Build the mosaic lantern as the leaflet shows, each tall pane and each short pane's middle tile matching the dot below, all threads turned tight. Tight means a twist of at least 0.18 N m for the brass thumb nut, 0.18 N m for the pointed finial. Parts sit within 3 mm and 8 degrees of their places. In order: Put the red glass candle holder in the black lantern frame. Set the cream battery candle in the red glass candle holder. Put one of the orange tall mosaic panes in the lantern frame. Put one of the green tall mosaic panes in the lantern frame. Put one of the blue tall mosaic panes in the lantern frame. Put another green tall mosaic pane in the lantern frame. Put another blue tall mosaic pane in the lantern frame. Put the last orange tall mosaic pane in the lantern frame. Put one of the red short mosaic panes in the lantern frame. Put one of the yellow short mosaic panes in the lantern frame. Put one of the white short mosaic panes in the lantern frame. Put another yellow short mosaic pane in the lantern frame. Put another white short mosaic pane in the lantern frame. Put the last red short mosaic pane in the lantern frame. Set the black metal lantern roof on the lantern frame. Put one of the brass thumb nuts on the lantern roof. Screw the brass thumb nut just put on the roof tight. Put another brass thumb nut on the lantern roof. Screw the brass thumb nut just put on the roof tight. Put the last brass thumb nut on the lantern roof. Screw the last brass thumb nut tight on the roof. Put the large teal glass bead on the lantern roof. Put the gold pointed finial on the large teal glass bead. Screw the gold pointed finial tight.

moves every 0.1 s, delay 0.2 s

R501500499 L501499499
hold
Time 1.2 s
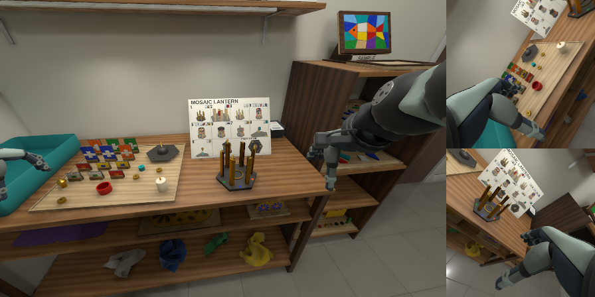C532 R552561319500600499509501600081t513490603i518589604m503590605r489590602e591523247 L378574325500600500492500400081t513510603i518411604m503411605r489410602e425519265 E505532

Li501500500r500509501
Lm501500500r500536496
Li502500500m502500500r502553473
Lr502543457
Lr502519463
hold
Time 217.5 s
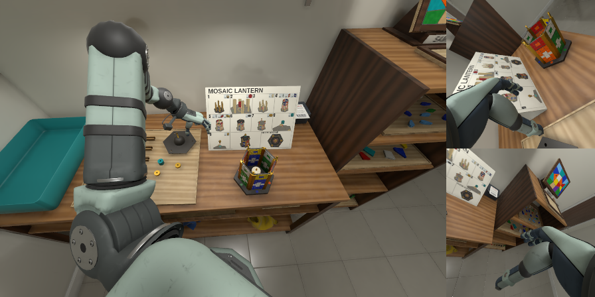C553 R600567269500600500554500584081t513490603i518589604m503590605r489590602e601528185 L470633369500600500404500473074t512504605i520417606m505417605r492466555e451537324 E533553

L469514516501487501500
L470514516501488500500
L471514515500488500500
L474514513500489500500
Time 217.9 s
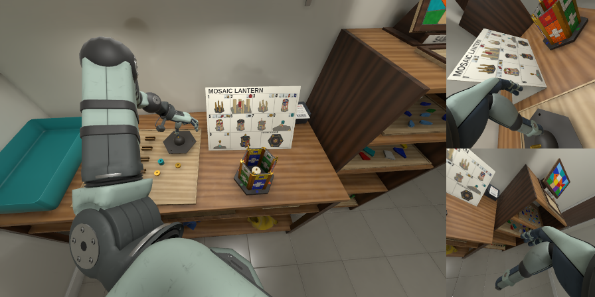C553 R600567269500600500554500584081t513490603i518589604m503590605r489590602e601528185 L456639377500600500411500454074t512504605i520417606m505417605r492466555e443544327 E533553

L479514511501491500500
L487516507501494500500
L493517503500497500500
L496517501
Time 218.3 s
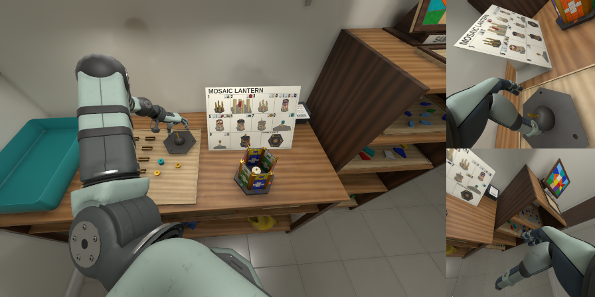C553 R600567269500600500554500584081t513490603i518589604m503590605r489590602e601528185 L445646383500600500419500441074t512504605i520417606m505417605r492466555e437551328 E533553

L498517500501499501500
L500516499
L501516498500500500500
L500516498
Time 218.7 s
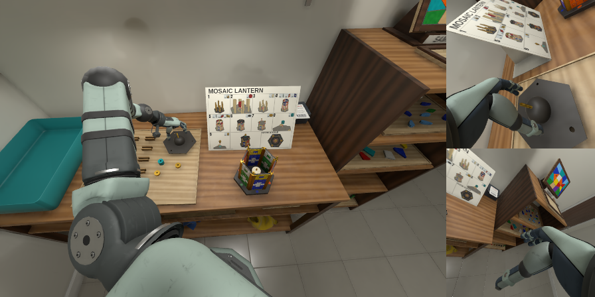C553 R600567269500600500554500584081t513490603i518589604m503590605r489590602e601528185 L444655384500600500420500439074t512504605i520417606m505417605r492466555e435557330 E533553

L500513499
L500507499
hold
hold
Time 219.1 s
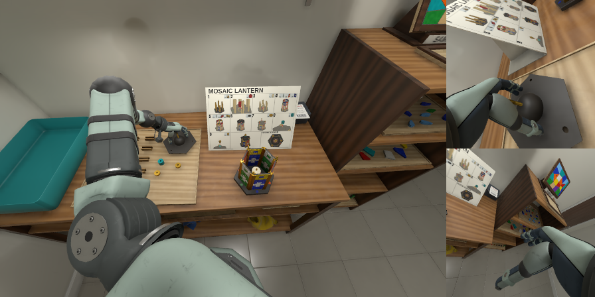C553 R600567269500600500554500584081t513490603i518589604m503590605r489590602e601528185 L444661384500600500420500440074t512504605i520417606m505417605r492466555e435563331 E533553

hold
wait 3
L501498499
L502498498
hold
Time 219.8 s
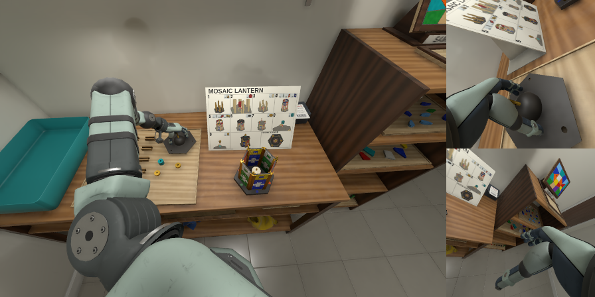C553 R600567269500600500554500584081t513490603i518589604m503590605r489590602e601528185 L444661384500600500420500440074t512504605i520417606m505417605r492466555e435562331 E533553

hold
hold
L499502500t500497500i500503500m500503500
L499504500t500495500i500504500m500505500
Li500504500m500505500
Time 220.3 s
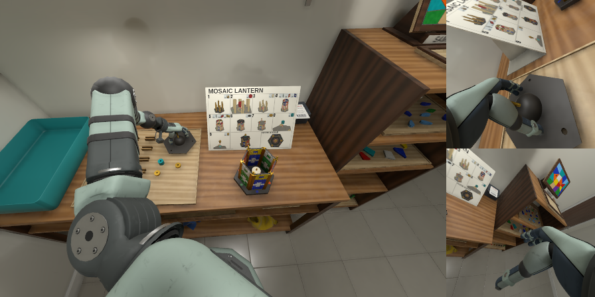C553 R600567269500600500554500584081t513490603i518589604m503590605r489590602e601527186 L444661384500600500420500440074t512504605i520417606m505417605r492466555e435563331 E533553

L500500499t500496500i500504500m500505500
Lt500496500i500504500m500505500
L500499499t500496500i500504500m500505500
Lt500496500i500504500m500505500
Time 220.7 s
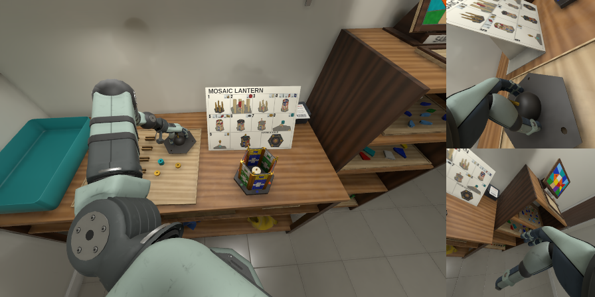C553 R600567269500600500554500584081t513490603i518589604m503590605r489590602e601528185 L444663384500600500420500440062t513498605i520423606m505424605r492466555e435564331 E533553

Lt500496500i500504500m500505500
Lt500496500i500504500m500505500
Lt500501500i500504500m501500500
Li500504500
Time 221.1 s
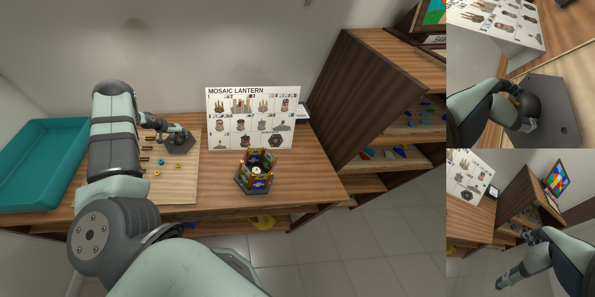C553 R600567269500600500554500584081t513490603i518589604m503590605r489590602e601528185 L444663384500600500420500440053t513495605i520430606m506429606r492466555e435564331 E533553

Lt500495500i500501500m500503500
Lt500487500i499504500m499507499r500500498
L500497498t501479498i499508499m499510498
L501488498t501479498i499510499m500511498r500500498
L505477497501500500500t501480497i499511499r500500498
L516465492m500512497r500500498
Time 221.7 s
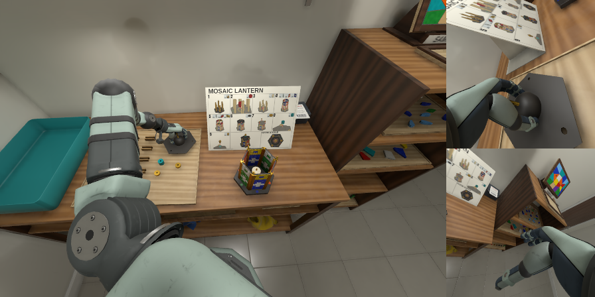C553 R600567269500600500554500584081t513490603i518589604m503590605r489590602e601527185 L444661384500600500420500439050t513492605i520430605m505430605r492466553e435562331 E533553

L526457485r500500498
L532452482500499500500r500500498
L535450480
L535449480t501479497m500511498r500500498
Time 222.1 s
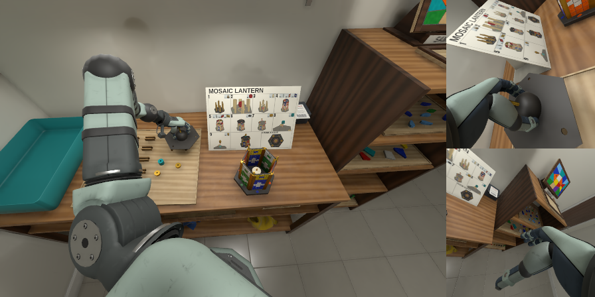C553 R600567269500600500554500584081t513490603i518589604m503590605r489590602e601528185 L454644379500600501421500439049t513493605i520431606m505430605r492466551e443544327 E533553

L533451480
L535452480
L536455479r500499498
L540468476
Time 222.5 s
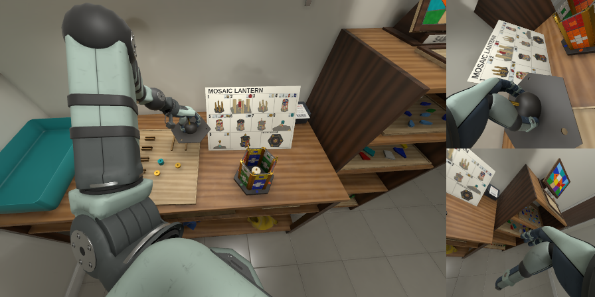C553 R600567269500600500554500584081t513490603i518589604m503590605r489590602e601527185 L469623370500600501421500438049t513493605i520431606m505430605r492466549e456524315 E533553

L543483475500499500500
L542495476
L540501478e532497486
L537504479
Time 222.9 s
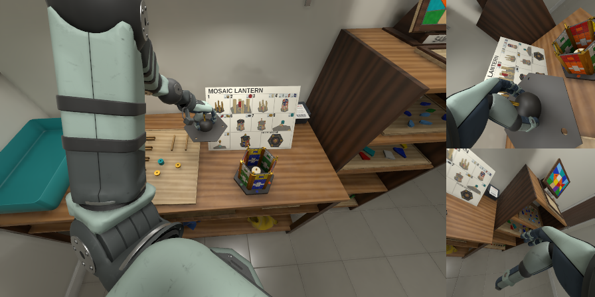C553 R600567269500600500554500584081t513490603i518589604m503590605r489590602e600527186 L487614360500600501422500438049t513493605i520431606m505430605r492465547e469515303 E533553

L537504478
L538503477500499499500
L537503478
L538504478
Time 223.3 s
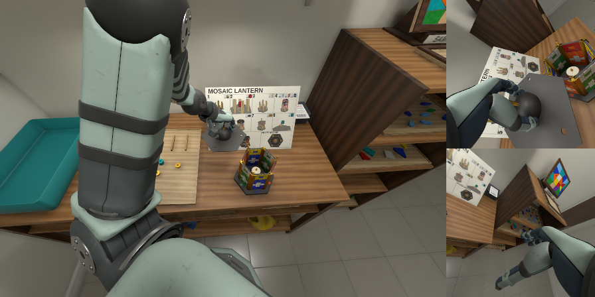C553 R600567269500600500554500584081t513490603i518589604m503590605r489590602e600527185 L505617351500600501422500437049t513493605i520431606m505430605r492465547e482515296 E533553

L537504478e518501484
L537504478t500479497r500499500e506498489
L536503479500499500500e500497494
L531503481e500499499
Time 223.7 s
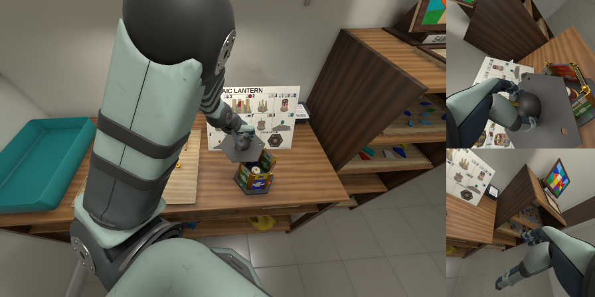C553 R600567269500600500554500584081t513490603i518589604m503590605r489590602e600528186 L522619341500600500422500437049t513493605i520431606m505430605r492465547e490515289 E533553

L527505484e501502504
L516509491e500506510
L505511497e501507512
L499506499
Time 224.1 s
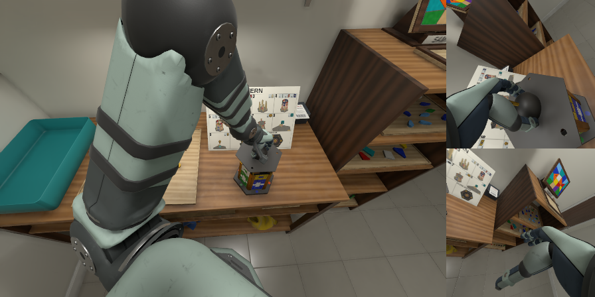C553 R600567269500600500554500584081t513490603i518589604m503590605r489590602e600528186 L534623335500600500423500436049t512492605i520431606m505430605r492464547e490516291 E533553

L498501499
hold
hold
hold
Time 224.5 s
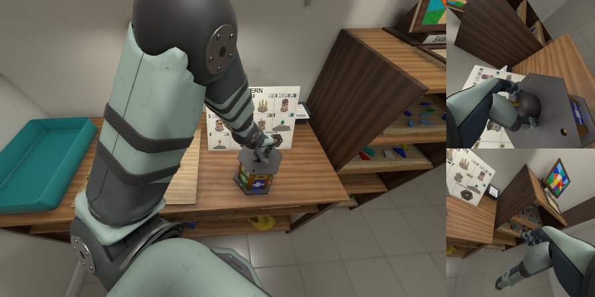C553 R600567269500600500554500584081t513490603i518589604m503590605r489590602e600528186 L534625335500600500423500436049t512492605i520431606m505430605r492464547e491517292 E533553

hold
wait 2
L498498500
L497498500
hold
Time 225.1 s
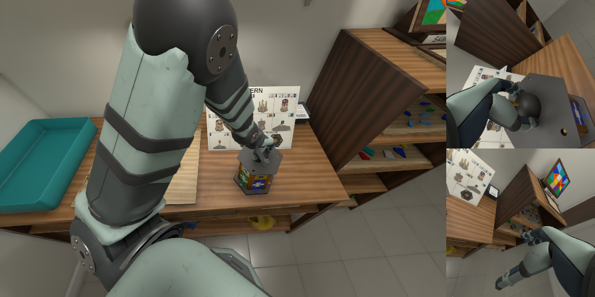C553 R600567269500600500554500584081t513490603i518589604m503590605r489590602e600528186 L534625335500600500423500436049t512492605i520431606m505430605r492464547e491517292 E533553

hold
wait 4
L499500500500499500500
L500501501500497500500
L500501500
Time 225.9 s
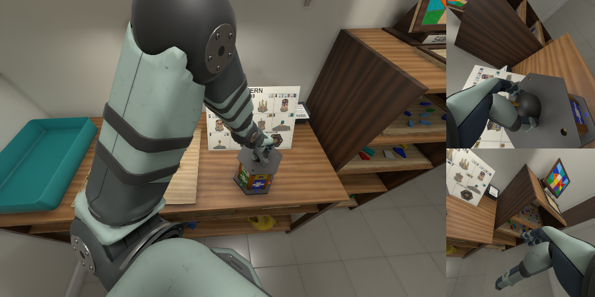C553 R600567269500600500554500584081t513490603i518589604m503590605r489590602e600528186 L533625335500600500423500436049t512492605i520431606m505430605r492464547e491517292 E533553

L500501499
hold
L498500500
L498501500
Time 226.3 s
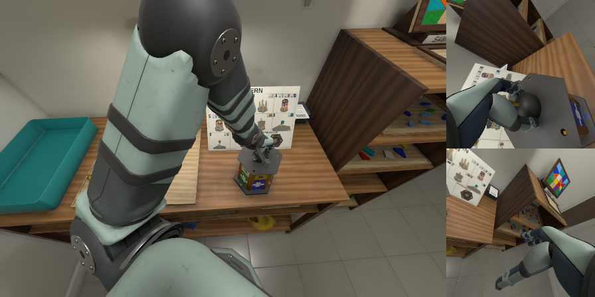C553 R600567269500600500554500584081t513490603i518589604m503590605r489590602e600528186 L534626335500600500425500434049t512492605i520431606m505430605r492464547e492517292 E533553

L498501500
L499501500
L499502500
hold
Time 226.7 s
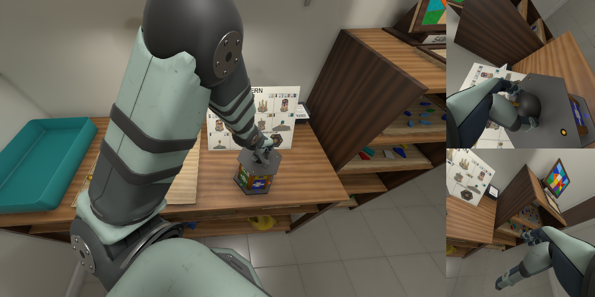C553 R600567269500600500554500584081t513490603i518589604m503590605r489590602e600528186 L534627335500600500425500434049t512492605i520431606m505430605r492464547e492518293 E533553

hold
hold
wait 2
L499503499
L499507499
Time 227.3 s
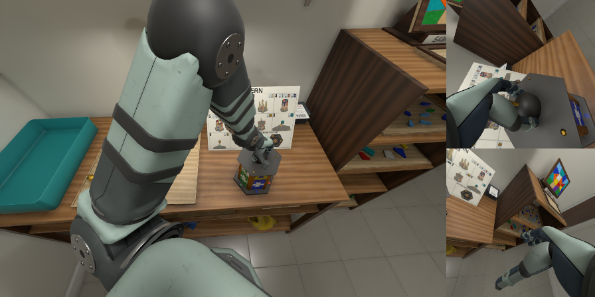C553 R600567269500600500554500584081t513490603i518589604m503590605r489590602e600528186 L534628335500600500425500434049t512492605i520431606m505430605r492464547e493518293 E533553

L498507499
L498505500
hold
hold
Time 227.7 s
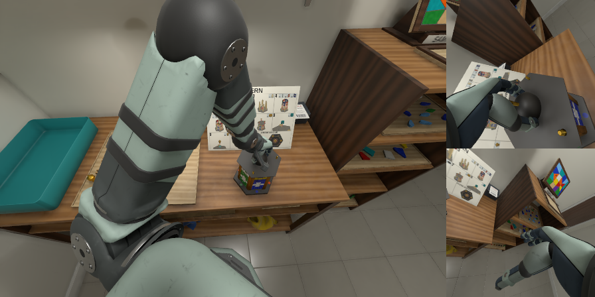C553 R600567269500600500554500584081t513490603i518589604m503590605r489590602e600528186 L534631335500600500425500434049t512492605i520431606m505430605r492464547e494521295 E533553

hold
L499500499t501490499i500505499m500506499
Lt500499500i500501500m500501500
L499500500t500501500i500499500m500499500
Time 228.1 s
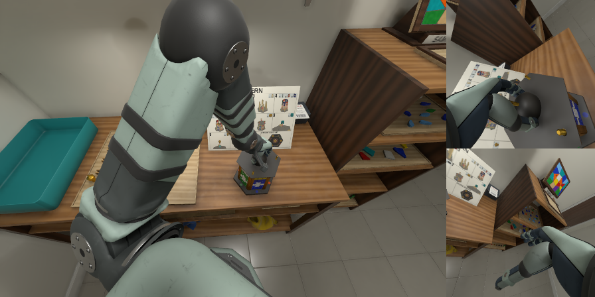C553 R600567269500600500554500584081t513490603i518589604m503590605r489590602e600528186 L534632335500600500425500434050t512493604i520431605m505430605r492464547e494521296 E533553

Lm500499500
Li500499500m500499500
Lt500500501i500498500m500498500
Lt500504500i500495500m500495500
L499499499t501508500i500491500m500492500r500501504
L499493499t501506500i500493500
L498486499t501502500r500501505
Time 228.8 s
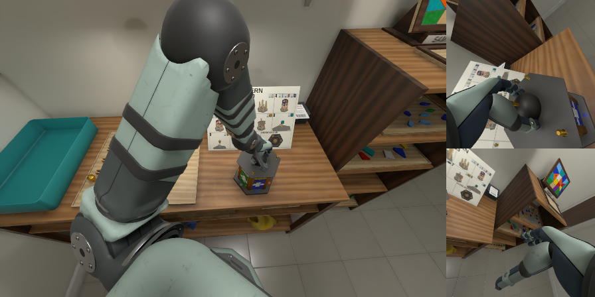C553 R600567269500600500554500584081t513490603i518589604m503590605r489590602e600528186 L534632335500600500425500434059t512497605i520426605m505425605r492464547e494521296 E533553

L498480499r500501504
L499476500r500501504
L499472500
L499469500
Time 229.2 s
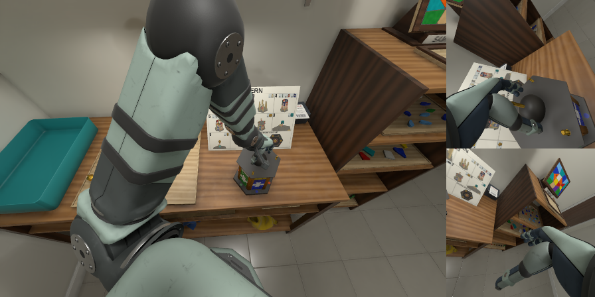C553 R600567269500600500554500584081t513490603i518589604m503590605r489590602e600528186 L534625335500600500425500434068t513501605i520421605m505421605r492466553e490516291 E533553

L498473500
L498481500
L499491500
L499497500
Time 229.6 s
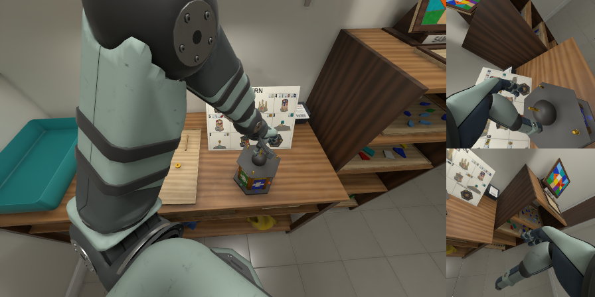C553 R600567269500600500554500584081t513490603i518589604m503590605r489590602e600528186 L534613335500600500425500434068t513501605i520421605m505420605r492466555e485511285 E533553

hold
hold
L491500508i500501500m500501500
L482500518500499500500t500496500i500505500m500505500
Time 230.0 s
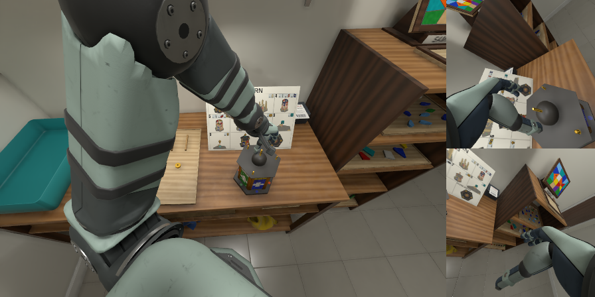C553 R600567269500600500554500584081t513490603i518589604m503590605r489590602e600528186 L534612335499600500425500434068t513501605i520421605m505420605r492466555e485510285 E533553

L471500527500497499500t500492500i500508500m500508500
L460500533500496499500t500490500i500510500m500510500
L451501528500496500500t500490500i500510500m500510500
L447504518500496500500t500492500i500504500m500505500
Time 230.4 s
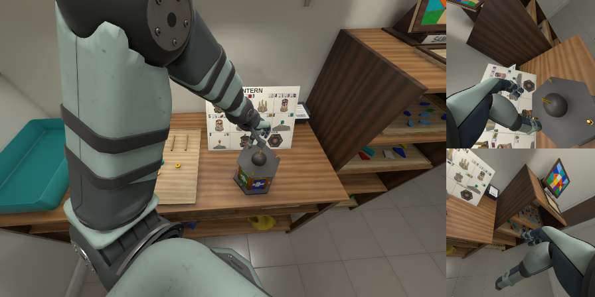C553 R600567269500600500554500584081t513490603i518589604m503590605r489590602e600528186 L524612345500600500427500432056t513495605i520427605m505427605r492466555e477511293 E533553

L447511508500497500500t500498500i500504500m500504500
L452519502500497500500t500502500i500501500m500501500
L456524500500497500500t500496499i500504499m500504499
L462526499500498500500t499500500i500501500m500501500
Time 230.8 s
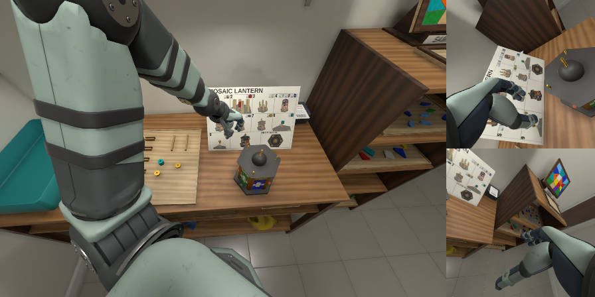C553 R600567269500600500554500584081t513490603i518589604m503590605r489590602e601528186 L502615352500600500430501428041t513488605i520434606m505434606r492466555e463512299 E533553

L464528499500498501500t500498500i500501500m500501500
L464528498500497501500i500499500m500499500
L464528497500497500500t500499500
L464529496500498500500
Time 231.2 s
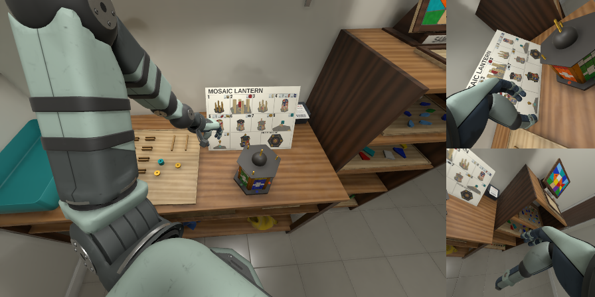C553 R600567269500600500554500584081t513490603i518589604m503590605r489590602e601528186 L485628352500600500433500426038t513487605i520436605m505436605r492466555e453518308 E533553

L464529497500498500500
L464529498500498500500
L465529497500498500500
L465528497500497500500
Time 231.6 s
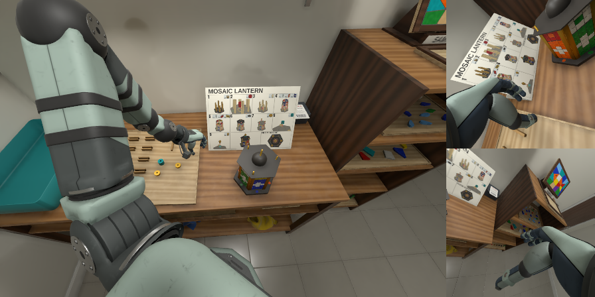C553 R600567269500600500554500584081t513490603i518589604m503590605r489590602e601528186 L469641351500600500436500423038t513486605i520436605m505435605r492466555e440529316 E533553

L465528497
L466529497500498500500
L473526497500498500500
L482523498
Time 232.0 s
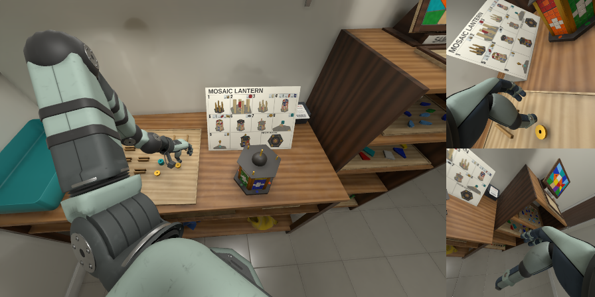C553 R600567269500600500554500584081t513490603i518589604m503590605r489590602e601528186 L454654350500600500439500421038t513486605i520436605m505435605r492466555e427541320 E533553

L491520499
L497516499
L500508499
L500502499
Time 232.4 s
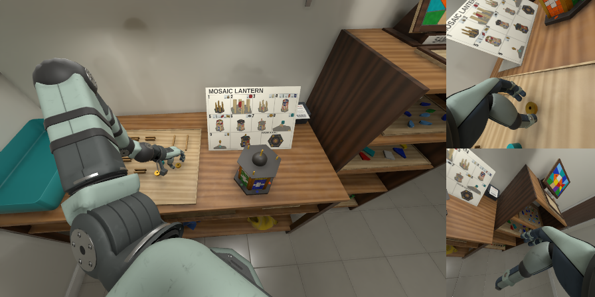C553 R600567269500600500554500584081t513490603i518589604m503590605r489590602e601528186 L447664349500600500440500420038t513486605i520436605m505435605r492466555e422551322 E533553

hold
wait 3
L501499499
L502499498
L502499498
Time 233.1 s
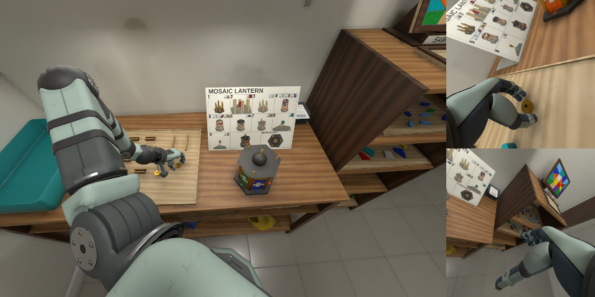C553 R600567269500600500554500584081t513490603i518589604m503590605r489590602e601528186 L447665349500600500440500420038t513486605i520436605m505435605r492466555e422551322 E533553

hold
hold
hold
L498501500t500496500i500503500m500503500
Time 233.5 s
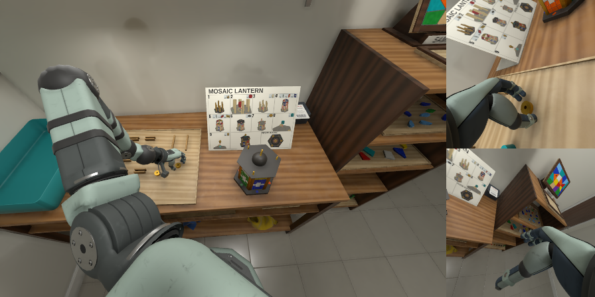C553 R600567269500600500554500584081t513490603i518589604m503590605r489590602e601528186 L448665349500600500440500420038t513486605i520436605m505435605r492466555e422551322 E533553

L497503501501499500500t500495500i500504500m500505500
L498503501t500495500i500504500
Lt500495500i500504500m500505500
Lt500495500i500504500m500505500
Lt500495500i500504500m500505500
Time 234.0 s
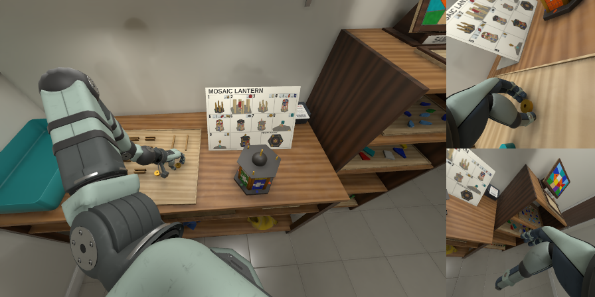C553 R600567269500600500554500584081t513490603i518589604m503590605r489590602e601528186 L447667350500600500440500420029t513482605i520440605m505440605r492466555e421553322 E533553

Lt500495500i500504500m500505500
Lt499500500i500504500m500500499
Li500504500m500499499
Lt500495499i499500500m500502500
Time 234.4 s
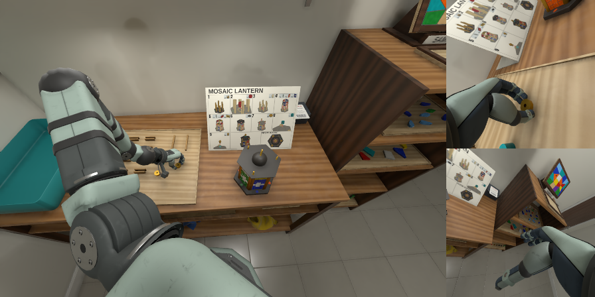C553 R600567269500600500554500584081t513490603i518589604m503590605r489590602e601528186 L447667350500600500440500420021t513478605i520444605m505444606r492466555e421553322 E533553

Lt501489497i499502499m500505499r500500499
Lt501488497r500500497
L500499499t501489497i500504499m500506498
L500497499i500505499r500500498
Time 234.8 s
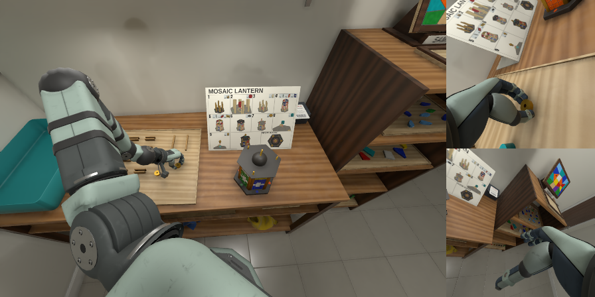C553 R600567269500600500554500584081t513490603i518589604m503590605r489590602e601528186 L447667350500600500440500420019t513477605i520445605m505444605r492466555e421553322 E533553

L502490499r500500498
L507481499500499500500r500500498
L521473498500497500500i499504499r500500498
L534467498500494500500
